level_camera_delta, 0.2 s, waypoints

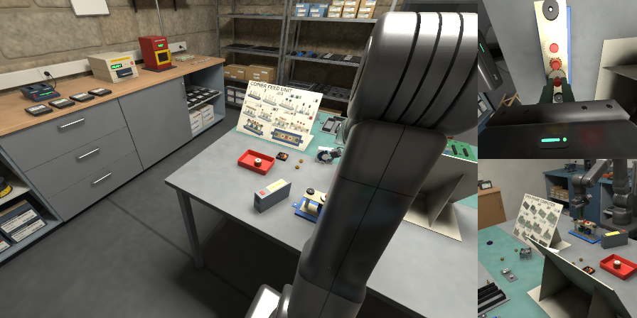R 353 496 441, 0 100 0, 53 0 85, 15. Base. Camera 625, 0 61 80, 100 0 0

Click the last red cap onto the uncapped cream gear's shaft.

R500506500500500500485 B500500500
